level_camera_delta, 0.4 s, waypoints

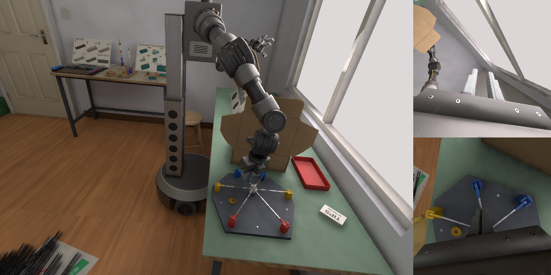R 207 572 645, -10 97 21, 89 0 45, 3. L 422 146 1464, 32 -27 -91, 52 -75 41, 22. Base. Camera 1395, 4 52 85, 100 -7 0

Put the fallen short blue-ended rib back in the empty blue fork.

R500510500500500500498 L500500500501500499500 B500500500
